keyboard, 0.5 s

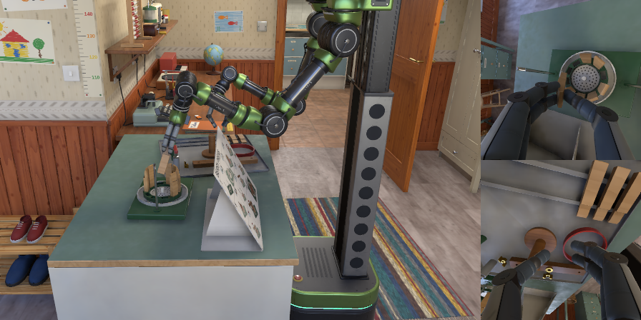R -87 659 1967, 10 97 -23, 87 3 49, 31, tips 0 -25 145, 12 23 146, -12 24 146. L -246 574 1433, -29 88 -39, -6 38 92, 2, tips 0 10 144, 12 -10 146, -12 -9 146. Base. Camera 790, 1 39 92, 100 -2 0

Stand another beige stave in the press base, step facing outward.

R> d15 f46 w66 i10 e11 j3 x1 L> a2 f48 s35 i16 q13 l11 x2
